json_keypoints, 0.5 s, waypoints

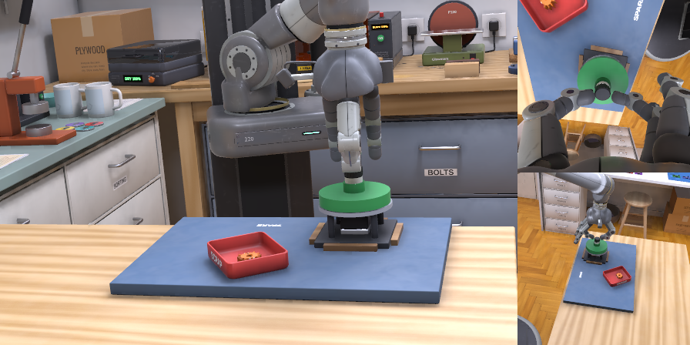R 611 95 129, 0 0 -100, -97 22 0, 26, tips 0 -26 158, 30 98 175, 0 23 161, -30 98 175. Camera 1838 -117 445, -97 6 -25, 8 99 -8
{"arm": {"points": [611.6, 94.4, 248.7, 633.3, 89.8, 128.6, 588.9, 100.0, 128.8], "thumb": [0.0, -26.2, 158.3], "index": [30.3, 97.9, 174.9], "middle": [0.0, 22.7, 160.6], "ring": [-30.3, 98.2, 174.9]}}

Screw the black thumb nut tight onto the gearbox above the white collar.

{"arm": {"points": [612.4, 92.5, 249.0, 627.1, 110.2, 129.0, 597.4, 75.5, 129.0], "thumb": [0.0, -25.7, 158.3], "index": [30.3, 120.2, 160.5], "middle": [0.0, 22.9, 160.5], "ring": [-30.3, 123.9, 157.6]}}
